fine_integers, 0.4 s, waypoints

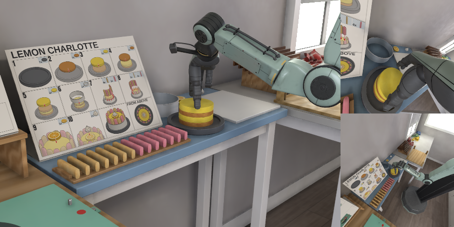R 459 -357 92, 0 0 -100, 0 -100 0, 115, tips 20 -13 148, 31 124 150, 8 126 150, -14 49 79. Base. Camera 548 978 486, -1 -95 -32, -100 0 2
45873,-35654,9184,-31409,76,-28,11520,1975,-1274,14759,3094,12355,14979,810,12571,15005,-1360,4870,7866,0,0,0

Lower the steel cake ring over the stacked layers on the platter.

45858,-35655,11384,-31400,67,0,11520,1985,-1225,14765,3088,12434,14998,800,12525,14996,-1360,4835,7965,-9,1,0
